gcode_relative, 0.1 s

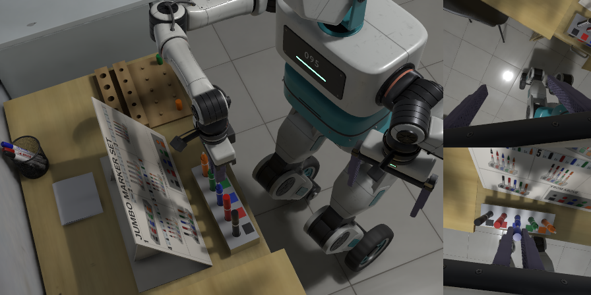R 444 12 192, 1 0 -100, -24 -97 0, 17. L 249 330 306, 0 0 -100, 33 -94 0, 128. Base. Camera 820 625 1398, -30 -46 -84, -79 61 -6

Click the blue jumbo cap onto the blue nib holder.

T1 G91 G1 X-0.2 Y-0.5 Z-3.0 A0.0 B0.0 C0.0 S0.0
